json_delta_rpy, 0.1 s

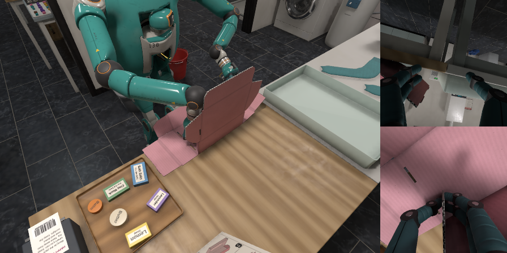R 585 -184 819, -5 7 -100, 53 85 3, 0, tips 0 -8 143, 12 6 145, -12 5 144. L 502 204 807, 89 -6 -44, -2 98 -18, 86, tips 0 52 145, 12 -50 146, -12 -51 147. Base. Camera 956 -532 1480, -50 43 -75, 67 75 -2

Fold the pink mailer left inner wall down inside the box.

{"left": {"position": {"x": -3.4, "y": -5.6, "z": 9.2}, "rotation": {"roll": -6.6, "pitch": 1.8, "yaw": 2.6}}}
